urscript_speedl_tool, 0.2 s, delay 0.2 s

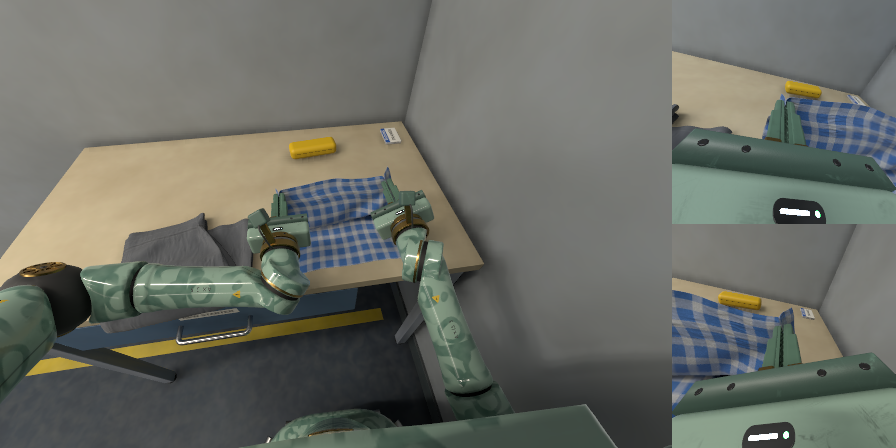R 119 402 427, -15 8 99, 89 -43 17, 2. L -122 401 382, -16 8 98, 99 0 16, 2. Base. Head -6 52. Camera 1317, 0 78 62, 100 0 0

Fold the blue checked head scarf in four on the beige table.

speedl(in_tool([0.019, 0.009, 0.080, -0.06, 0.14, -0.06]), a=5) # right
rq_move(255) # right
speedl(in_tool([0.022, -0.001, 0.079, -0.01, 0.16, 0.00]), a=5) # left
rq_move(255) # left
set_base([0.000, 0.000, 0.00])
set_head([0.00, 0.00])
